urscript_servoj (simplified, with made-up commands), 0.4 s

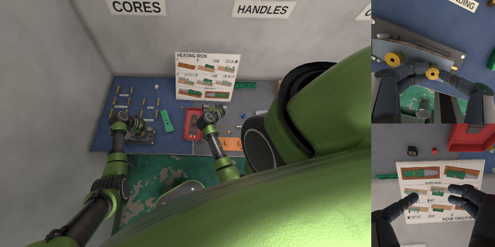R joints 13 -16 103 -63 -62 -36, 476 -430 150, 72 -39 -57, 46 89 -3, 53, tips 0 -36 133, 12 35 134, -12 35 134. L joints -16 20 62 39 -83 85, 539 20 47, 1 3 -100, -26 -96 -3, 16, tips 0 18 129, 12 -15 130, -12 -15 130. Torso joints 750. Base. Head -28 63. Camera 88 -31 945, 39 -21 -89, -48 -88 0
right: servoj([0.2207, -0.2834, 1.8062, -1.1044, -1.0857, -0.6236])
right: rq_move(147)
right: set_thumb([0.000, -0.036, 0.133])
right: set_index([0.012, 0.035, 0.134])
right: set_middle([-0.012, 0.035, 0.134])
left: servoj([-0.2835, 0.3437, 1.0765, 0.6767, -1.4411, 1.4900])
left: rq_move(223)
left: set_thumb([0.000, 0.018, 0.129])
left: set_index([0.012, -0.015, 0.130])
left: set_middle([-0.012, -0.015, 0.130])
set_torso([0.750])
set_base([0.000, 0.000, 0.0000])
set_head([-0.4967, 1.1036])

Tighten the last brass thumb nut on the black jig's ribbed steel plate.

right: servoj([0.2203, -0.2821, 1.8048, -1.1044, -1.0862, -0.6238])
right: set_index([0.012, 0.034, 0.134])
right: set_middle([-0.012, 0.035, 0.133])
left: servoj([-0.3354, 0.5896, 0.6749, 0.3788, -1.8377, 0.5922])
left: rq_move(253)
left: set_thumb([0.000, 0.010, 0.125])
left: set_index([0.012, -0.011, 0.128])
left: set_middle([-0.012, -0.012, 0.129])
